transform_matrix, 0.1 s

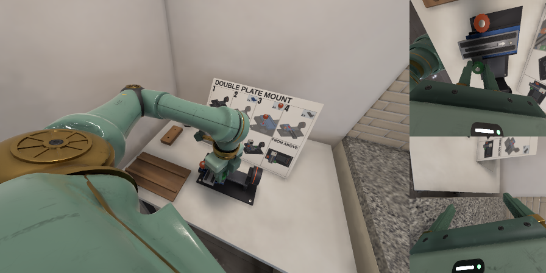R 470 -230 228, 42 61 -67, 53 43 73, 110. L 341 211 111, 1 -1 -100, 100 -2 1, 24. Base. Head 46 44. Camera 118 59 540, 50 52 -70, 72 -69 0
right matrix: -0.735 0.529 0.425 0.470 0.663 0.430 0.613 -0.230 0.142 0.732 -0.667 0.228; gripper: 0.110
left matrix: 0.018 1.000 0.009 0.341 1.000 -0.018 -0.008 0.211 -0.008 0.009 -1.000 0.111; gripper: 0.024
base: 0.000 0.000 0.000
head: 0.808 0.770

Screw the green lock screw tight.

left matrix: 0.500 0.866 0.006 0.341 0.866 -0.500 0.001 0.211 0.004 0.005 -1.000 0.111; gripper: 0.013
